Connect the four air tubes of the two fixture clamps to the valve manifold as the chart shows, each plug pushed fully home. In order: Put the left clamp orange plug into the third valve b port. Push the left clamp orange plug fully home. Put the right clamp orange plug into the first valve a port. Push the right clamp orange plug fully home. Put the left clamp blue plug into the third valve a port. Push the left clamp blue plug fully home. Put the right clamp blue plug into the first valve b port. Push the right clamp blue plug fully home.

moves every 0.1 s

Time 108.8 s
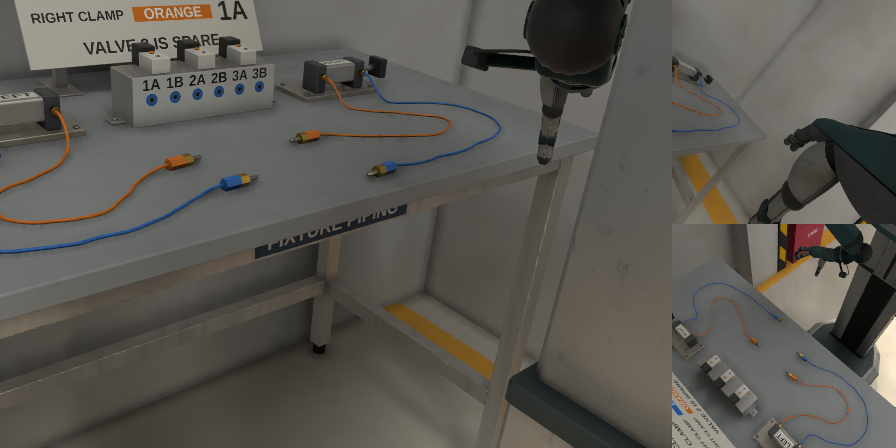C525 R569555449518588544542453577096t515488623i521606624m504606625e579459458

hold
R500502500
R500508500e500508500
R500515500e500515500
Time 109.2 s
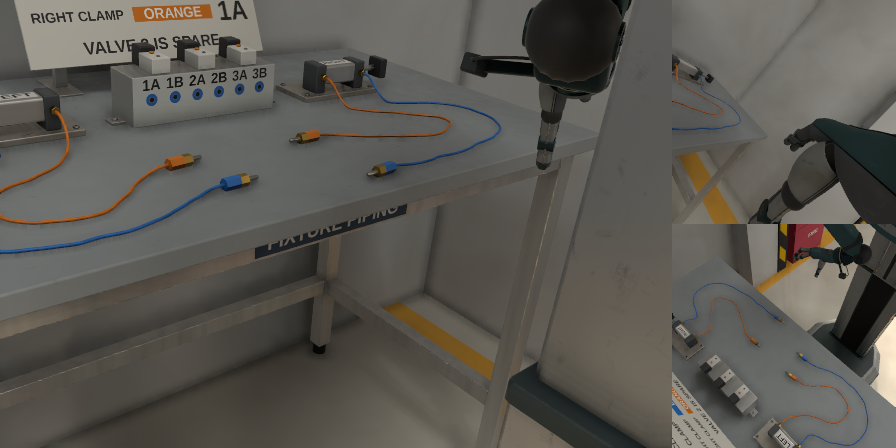C525 R569558449518588544542453577096t515488623i521606624m504606625e579460458

R500521500e500521500
R500526500e499525499
R500523500e500523499
R500521500e500521500
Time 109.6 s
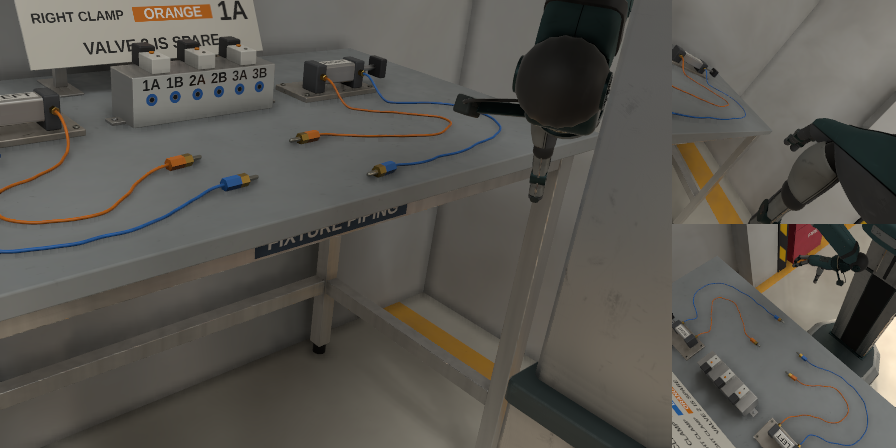C525 R569567449518588544542453577096t515488623i521606624m504606625e578470458

R500520500e500521500
R500522500e500522500
R500521500e500521500
R500520500e500521500
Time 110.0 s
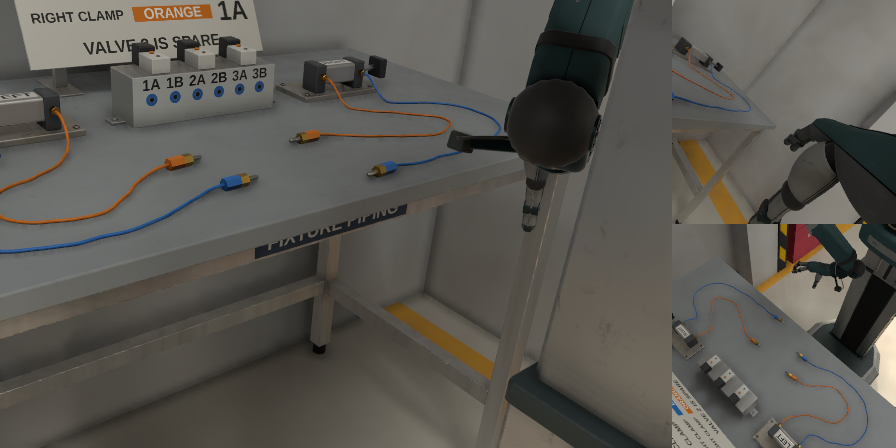C525 R569577449518588544542453577096t515488623i521606624m504606625e578479458

R500521500e500522500
R500522500e500522500
R500518500e500519501
R500511500e500512501
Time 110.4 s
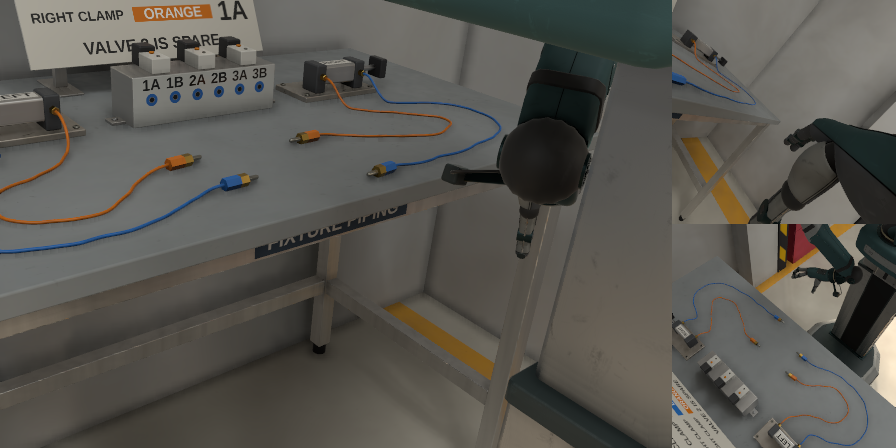C525 R569585449518588544542453577096t515488623i521606624m504606625e579488458

hold
hold
hold
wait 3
Ri498500500m500487500
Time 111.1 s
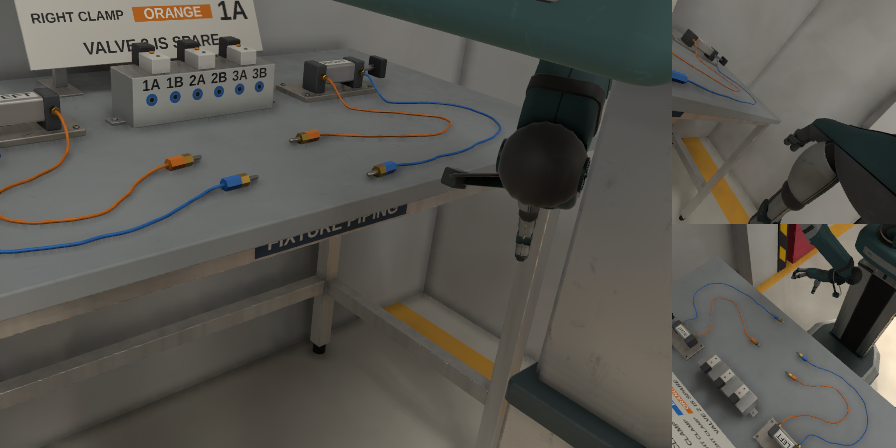C525 R569585449518588544542453577096t515488623i521606624m504606625e579489458

Ri496500500m500461491
Ri495500500m501443468
Rm502452453
Ri498500500m502475459
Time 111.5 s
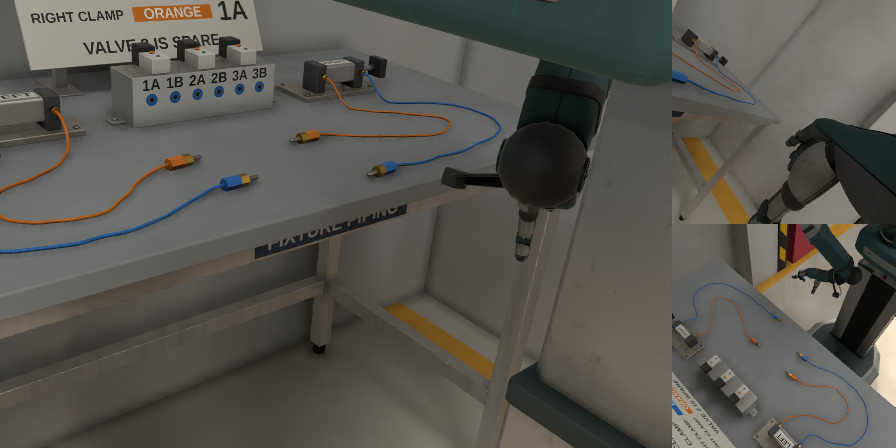C525 R569585449518588544542453577075t515488623i517605624m505550597e579489458

hold
Rm501499492
hold
R496498503500498500500t500509501i499491501m500500499
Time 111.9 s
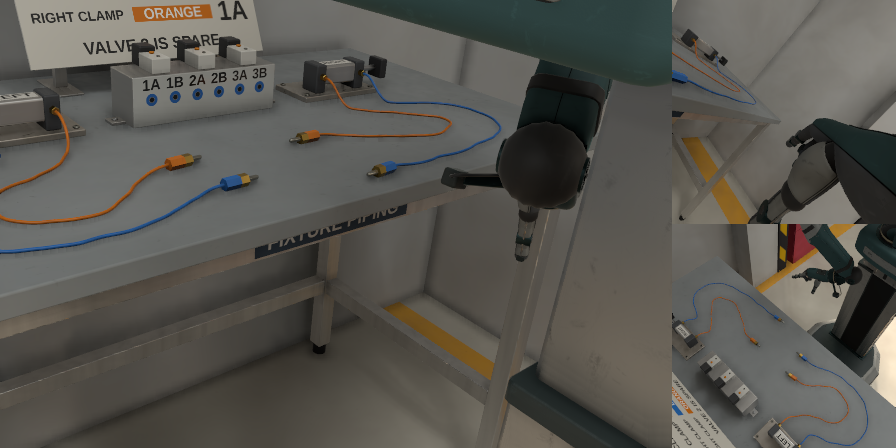C525 R569585449518588544542453577072t515488623i516605624m507544575e579489458

R488494510499493500500t500512501i499489501
R479488518499489499500t500514501i500487501
R470481523500485499500t500511497i500487492
R464477524502483499500t500511491i500487487
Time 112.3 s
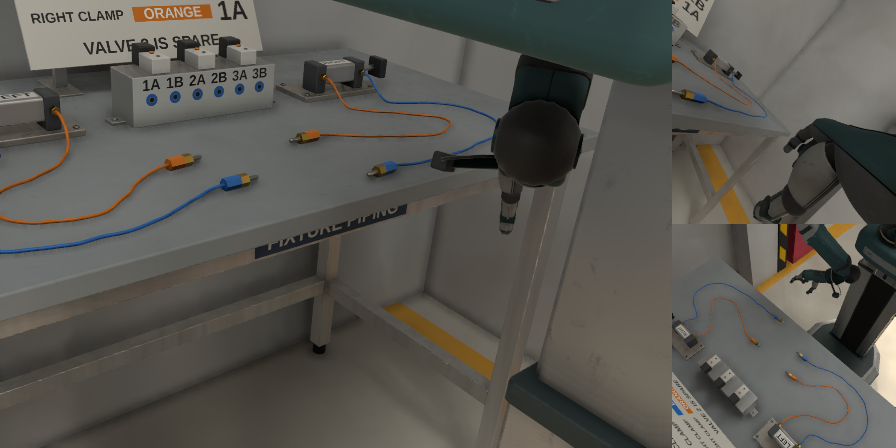C525 R561580455512588545530453583049t515503624i515589624m506544574e568482463

R460476522502482499500t501513483i501488483
R457476520503482498500i501491489
R456478518504482498500t500511490i501490495
R455481519505483499500t500511496i501490499
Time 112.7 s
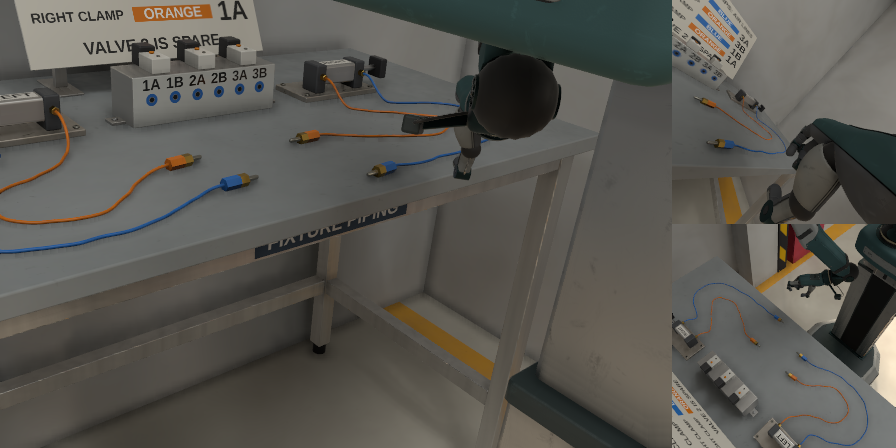C525 R543570463502586551507449586028t516516608i516575608m506544574e547471468

R454485521507483499500t501510499i501495500
R454488524509484499500t501502500i501496500
R455489526510485500500t500499500
R456492526510487500500t500499500i500499500
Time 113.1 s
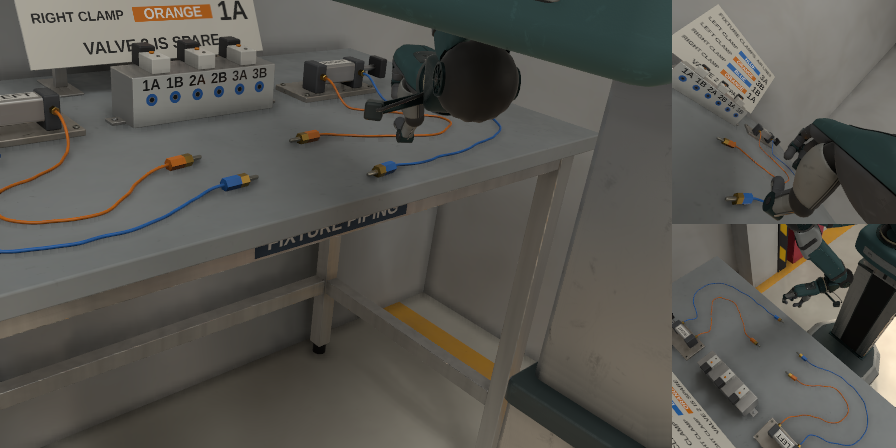C525 R523564472490580560487440579017t517523607i518568608m506544574e528465467

R455496526508487500500t500503500
R454501525506488500500t500501499i500498499m500500499
R453506523503488499500t500501500i500500499m499500500
R453510520501489498500t500501500m499500500
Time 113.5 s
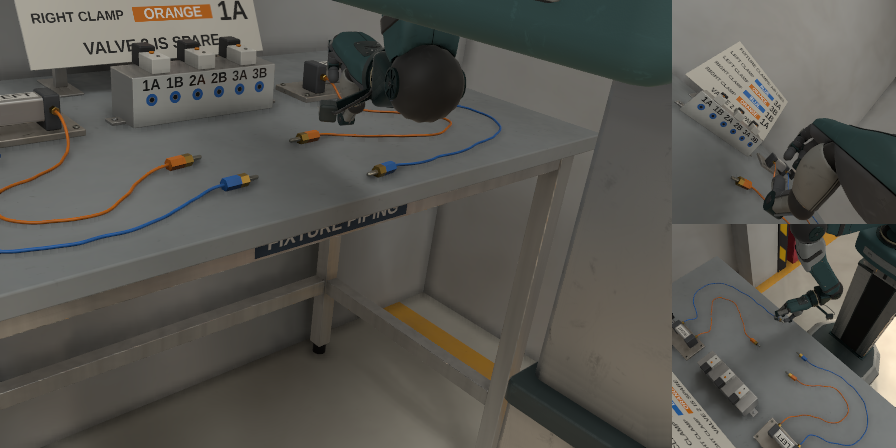C525 R504564482479574564473433569015t517525606i517567607m506543574e514463464

R452511519500489498500i500501500m500500501
R453510517499490498500
R456508514498491498500
R462506511498492498500
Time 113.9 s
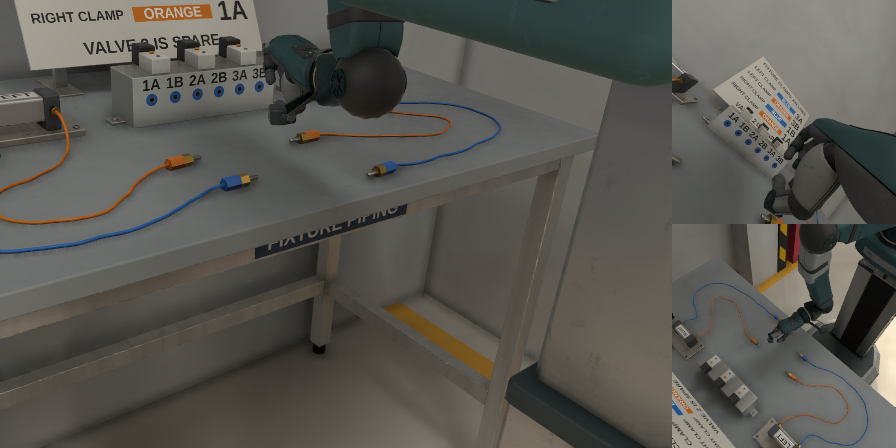C525 R484569489473575560462434565015t517526607i517568607m506543575e503461459

R470505508499494498500
R479503505500496499500
R489501502
hold
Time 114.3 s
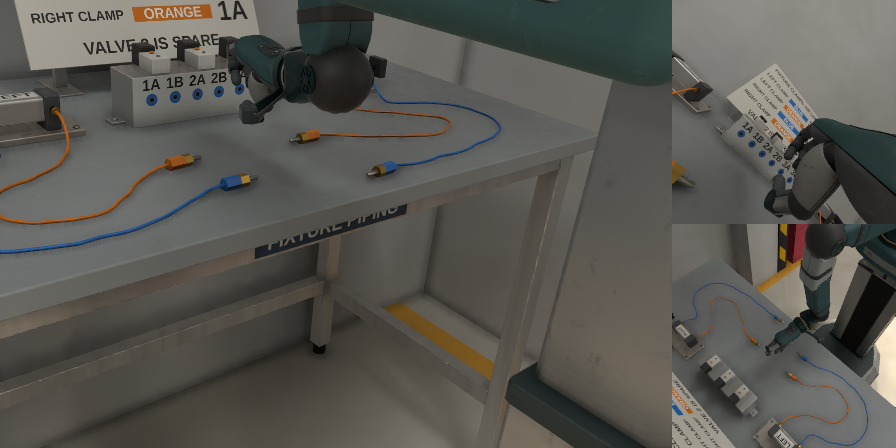C525 R475570491471576558456435563015t517526607i517568607m506543575e499461456

hold
hold
R495503495495498497500
R490507490490497494500
